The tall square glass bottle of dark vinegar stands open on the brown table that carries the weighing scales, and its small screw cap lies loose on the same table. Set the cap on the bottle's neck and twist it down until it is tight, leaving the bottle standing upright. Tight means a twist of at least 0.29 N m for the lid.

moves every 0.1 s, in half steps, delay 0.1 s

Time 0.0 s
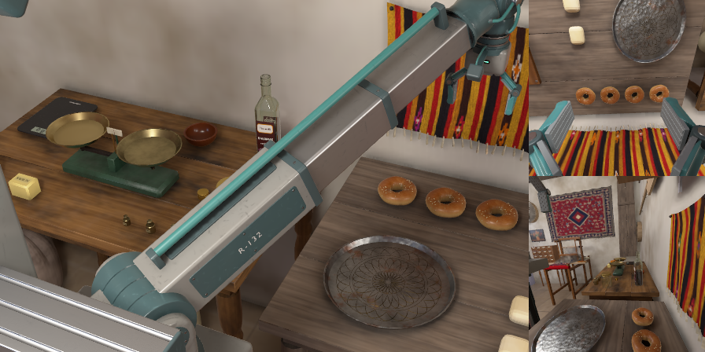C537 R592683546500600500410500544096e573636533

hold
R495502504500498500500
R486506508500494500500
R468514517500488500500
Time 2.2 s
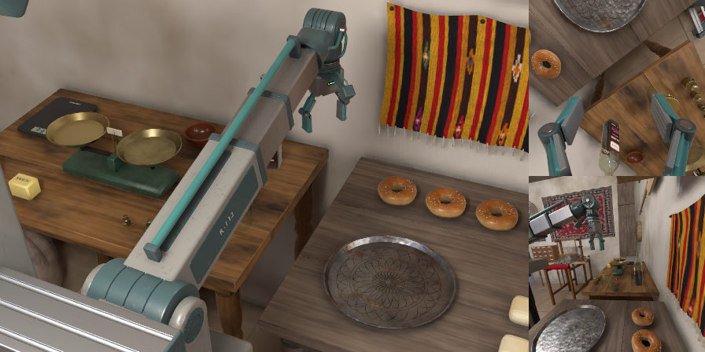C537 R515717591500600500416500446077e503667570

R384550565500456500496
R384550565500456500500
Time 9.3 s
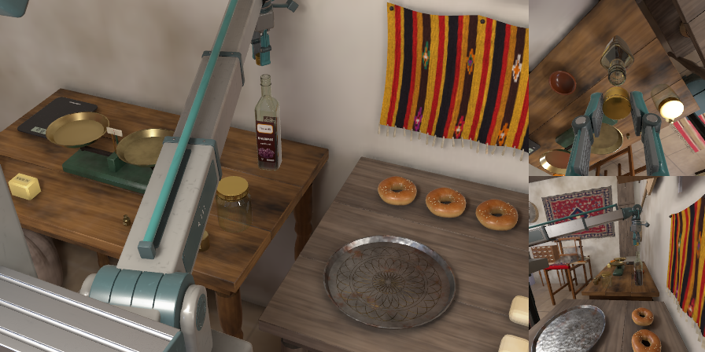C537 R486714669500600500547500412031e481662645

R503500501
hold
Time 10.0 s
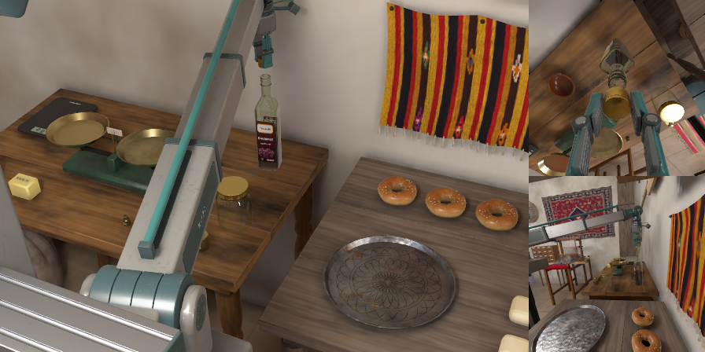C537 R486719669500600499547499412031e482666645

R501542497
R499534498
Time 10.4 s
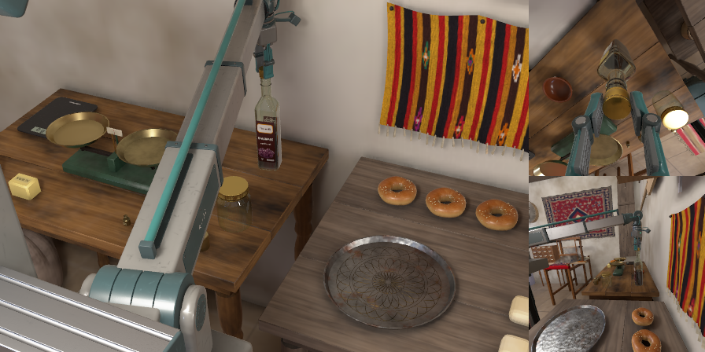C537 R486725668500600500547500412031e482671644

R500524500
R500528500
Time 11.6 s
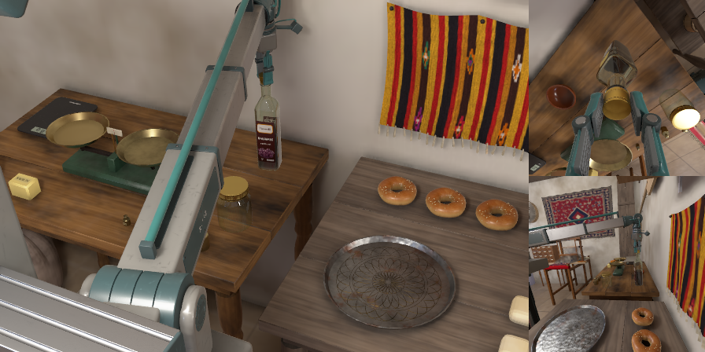C537 R487728668500600500532500405031e482675644

R500510500498608501500
R500510500498610501500
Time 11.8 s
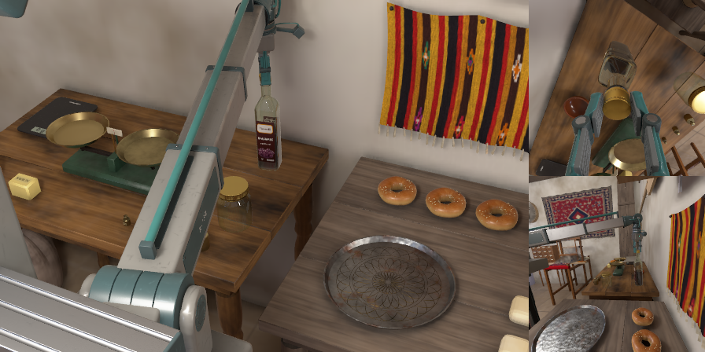C537 R487728668500600501495501400031e482675644

R500510500497610499500
R499512498497610499500
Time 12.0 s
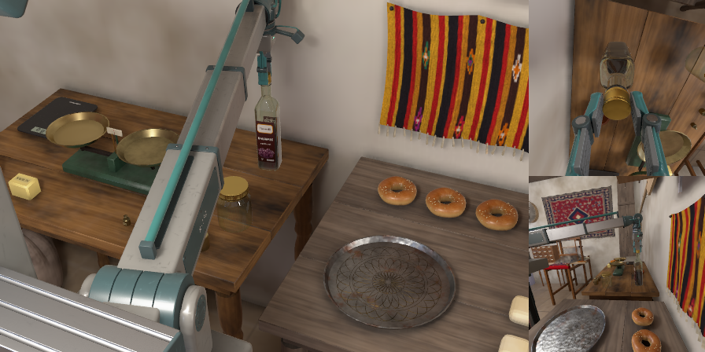C537 R487728669499600501464501407031e482675644

R499512498497608499500
R499510498498610501500
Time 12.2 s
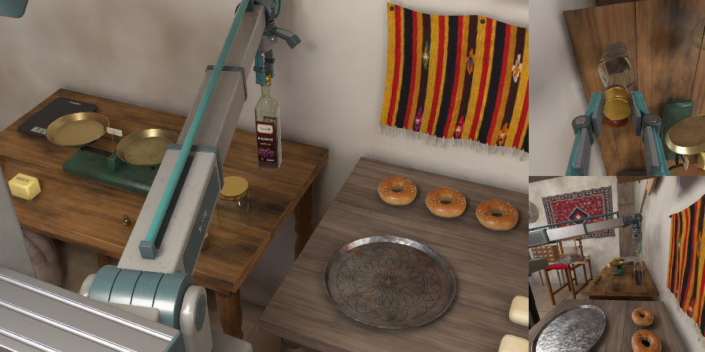C537 R487728668500600501444501417031e482675644

R500510500498610501500
R498510501498610501500
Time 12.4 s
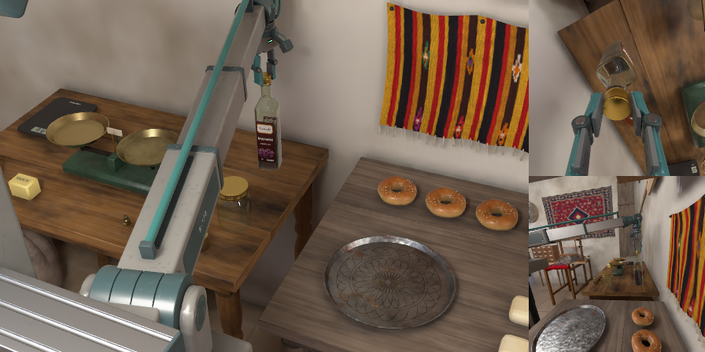C537 R487729668500600501416500445031e482675644

R498510501498610501500
R498510501498610501500
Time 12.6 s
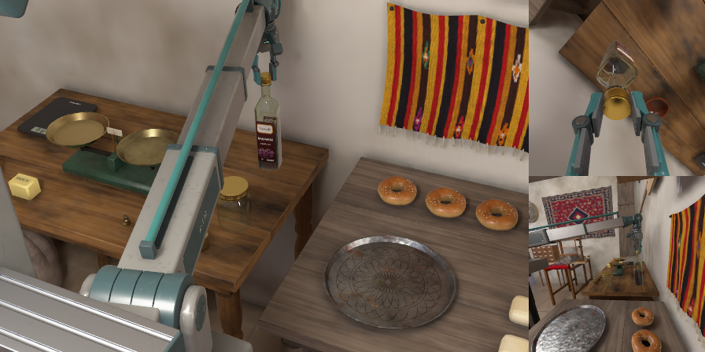C537 R487729668500600501403500474031e482675644

R500510500498610501500
R499510498498608501500
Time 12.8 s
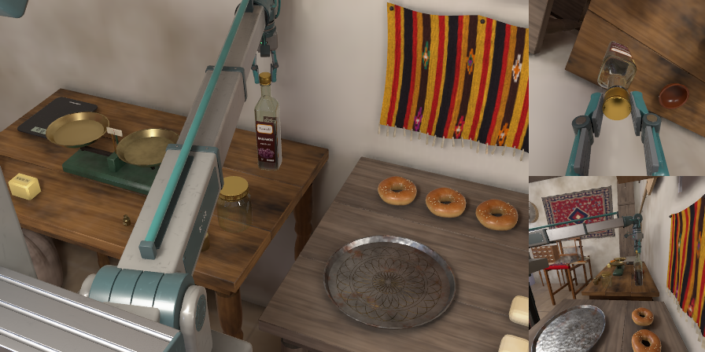C537 R487729669500600500400500505031e482675644

R497510499498608501500
R497510499498610501500
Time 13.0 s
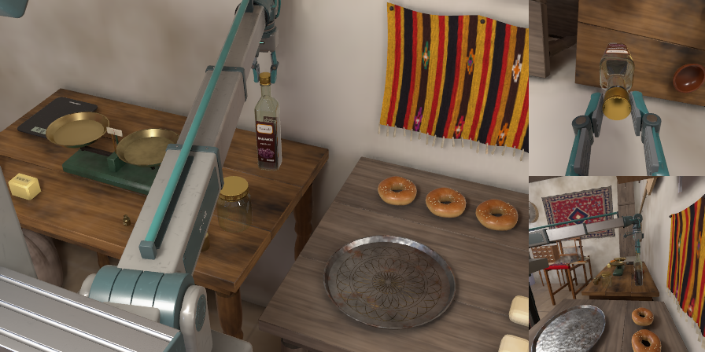C537 R487729668500600501406500535031e482675644

R498512501498610501500
R498510501498610501500
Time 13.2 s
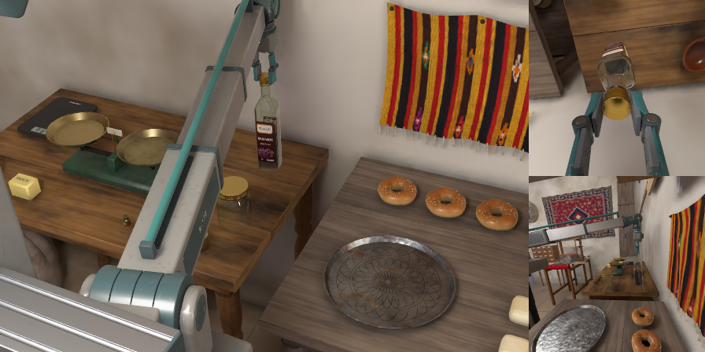C537 R487729668500600500422500563031e482675644

R498510501498608501500
R498510501501592502500
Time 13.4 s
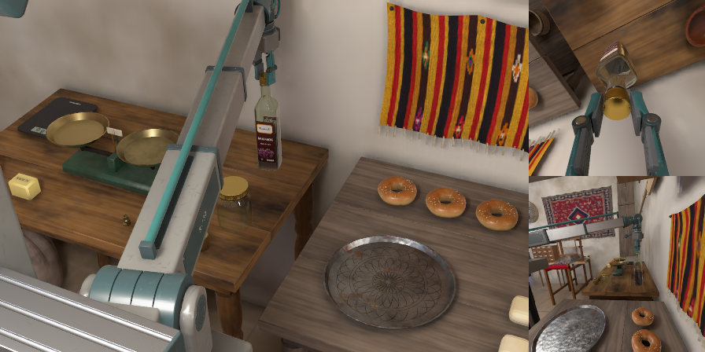C537 R487729668501600500445500584031e482675644

R497510499501570502500
R499512498501552502500
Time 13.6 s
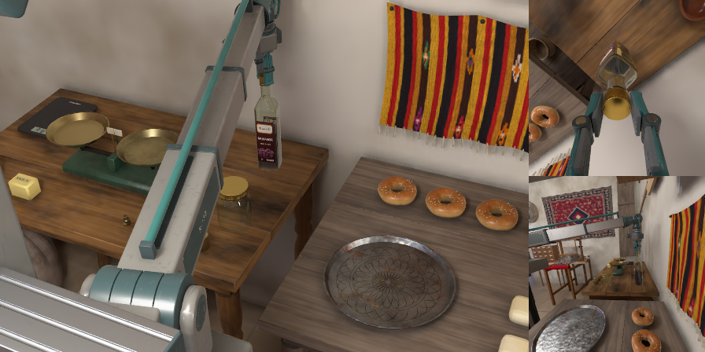C537 R487729668501600500462500593031e482675644

R498512501498542501500
R498510501498538501500
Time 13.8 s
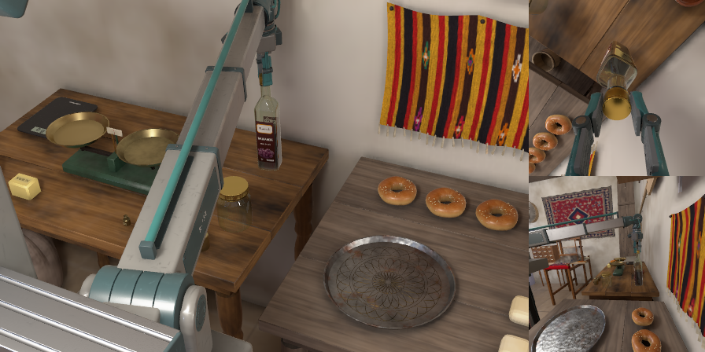C537 R487729668501600500478500598031e482675644

R498510501498536501500
R498512501501536502500
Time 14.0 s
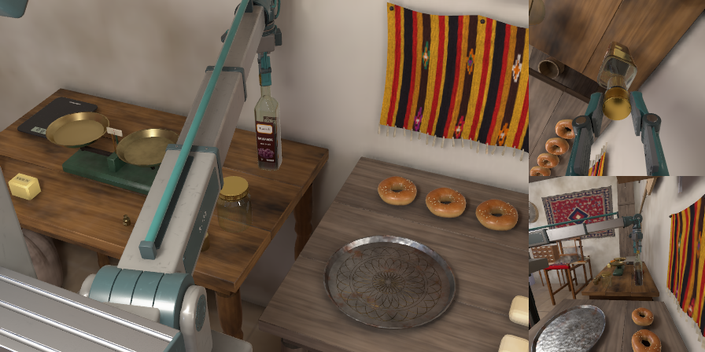C537 R487729668501600500486500599031e482675644

R498512501501540502500
R498510501500558500500
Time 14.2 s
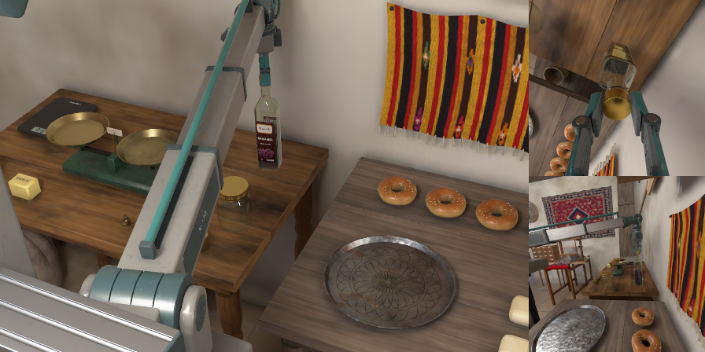C537 R487729668500600500499500600031e482675644

R498510501498580501500
R498510501498586501500
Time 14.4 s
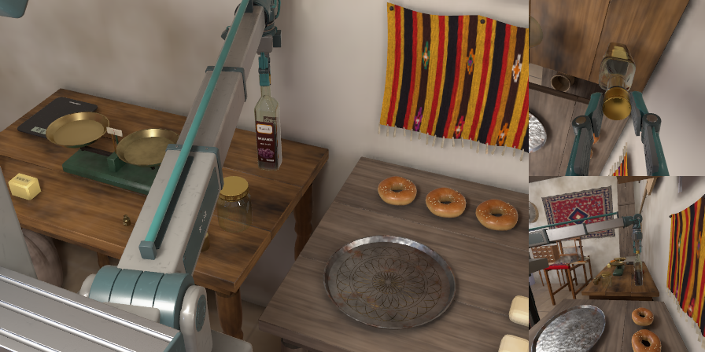C537 R487729668501600500519500598031e482675644

R500510500501562502500
hold
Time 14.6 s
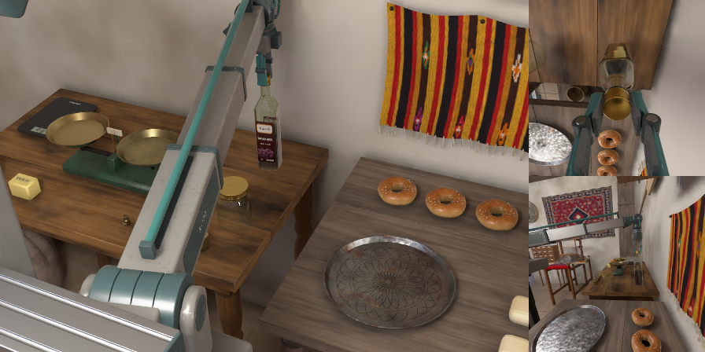C537 R487729668500600500537500593031e482675644

hold
R498510501
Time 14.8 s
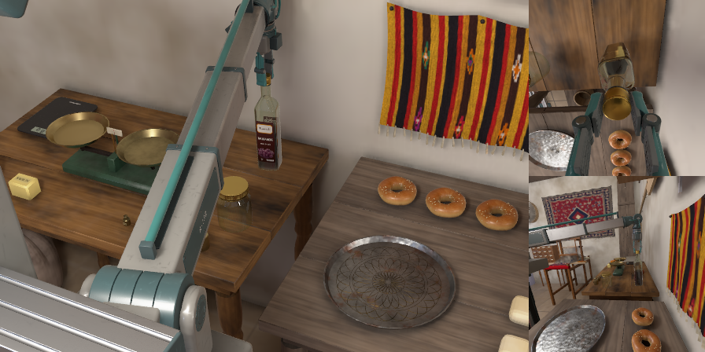C537 R487729668500600501544499590031e482675644

hold
hold
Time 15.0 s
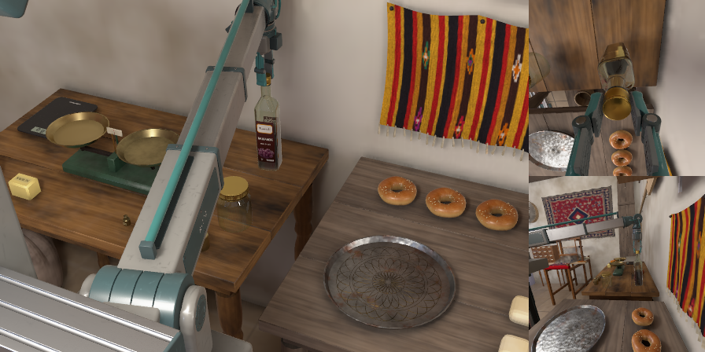C537 R487729668500600501545499590031e482675644

R498514501498508501500
R498520501498518501500
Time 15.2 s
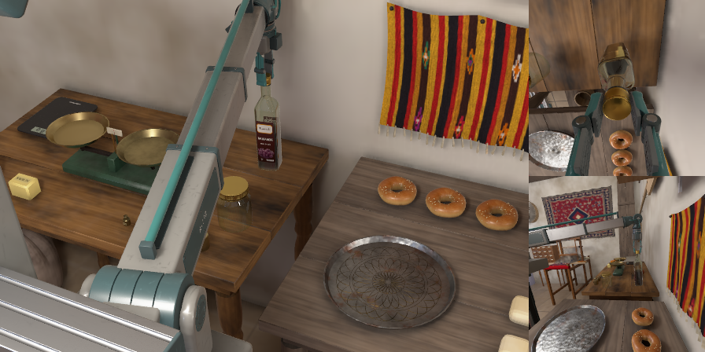C537 R487729668500600500545500589031e482675644

R498522501498526501500
R498524501500530500500
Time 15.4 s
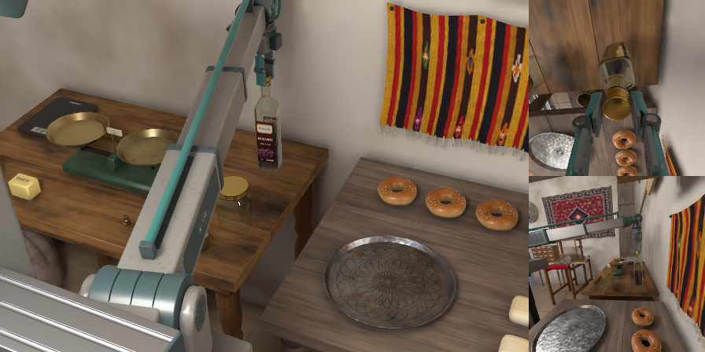C537 R487729668500600500551500586031e482676644

R498524501498530501500
R498526501498530501500
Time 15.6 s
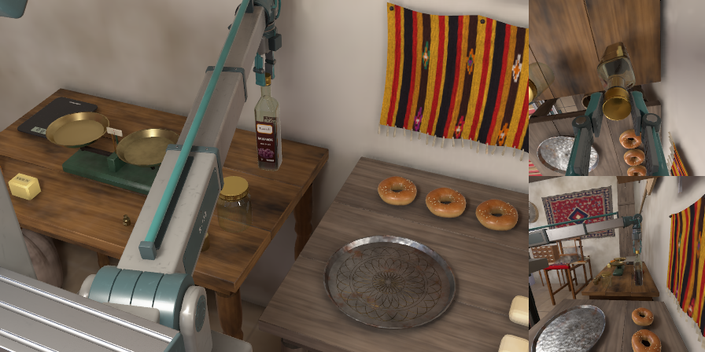C537 R487729668500600501559499581031e482676644

R498526501498532501500
R498526501498532501500
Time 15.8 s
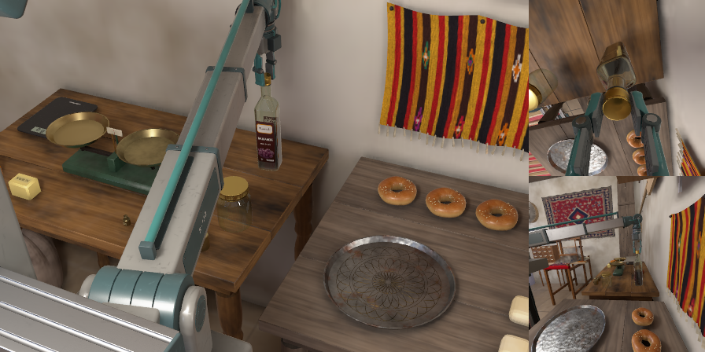C537 R487729668500600501566499576031e482676644

R496526502498532501500
R497526503498530501500
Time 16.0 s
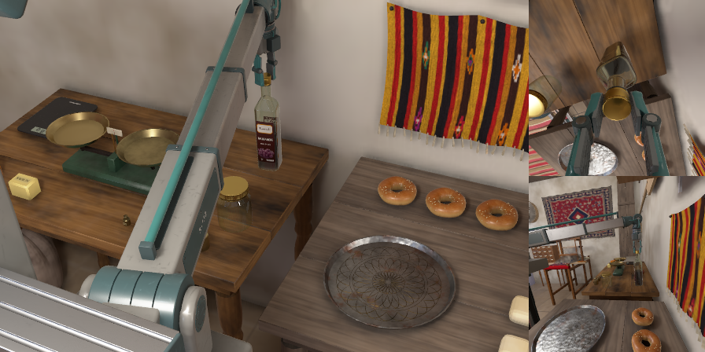C537 R487729668500600501571499571031e482676644

R496526502498530501500
R498526501498530501500
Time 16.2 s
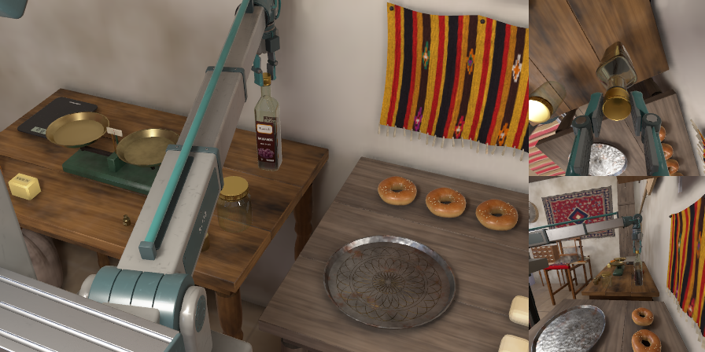C537 R487729668500600501578499563031e482676644

R498528501498532501500
R498526501498532501500
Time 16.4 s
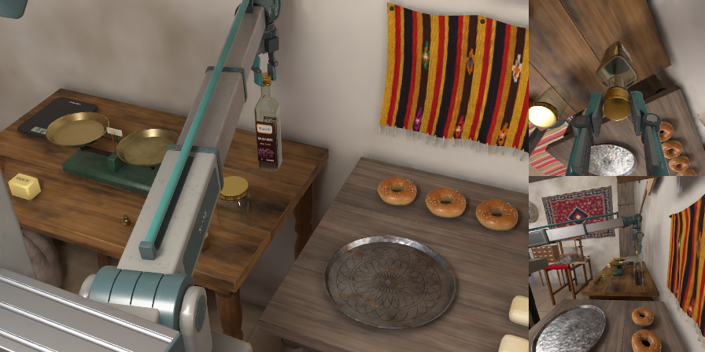C537 R487729668500600501582499558031e482676644

R499526503498532501500
R499526503498530501500
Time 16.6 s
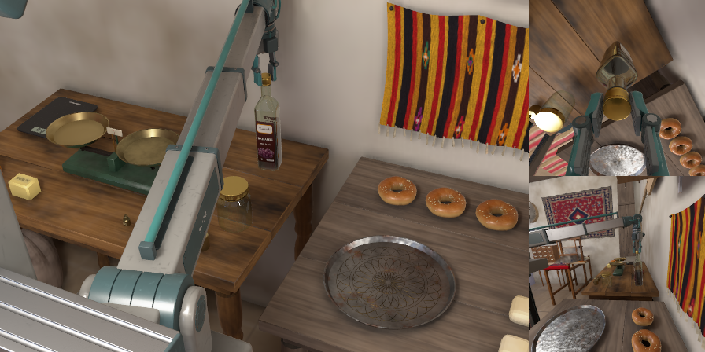C537 R487729668500600501587499550031e482676644

R498526501498530501500
R496526502498530501500
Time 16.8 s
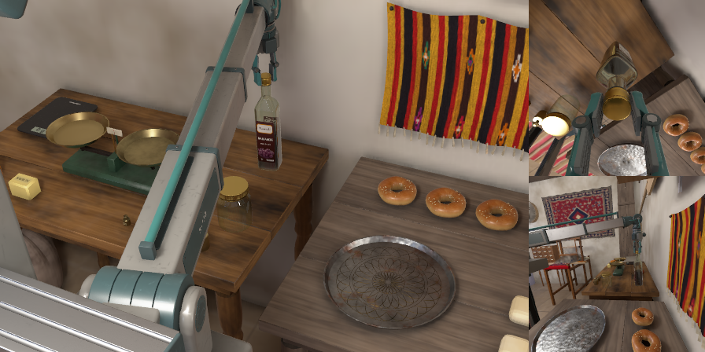C537 R487729668500600501591499542031e482676644

R496526502498524501500
hold
